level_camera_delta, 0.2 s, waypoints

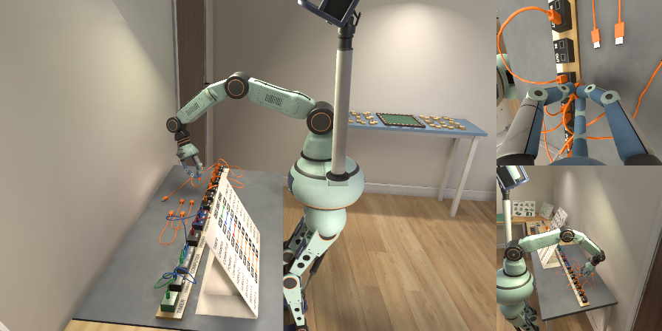R -207 750 1541, 40 86 -32, -62 51 59, 7, tips 0 -15 146, 3 1 145, -12 9 146. Base. Camera 843, 2 41 91, 100 -4 0

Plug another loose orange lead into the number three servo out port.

R523488506522516484493t500507497i500500500m507491495 B500500500
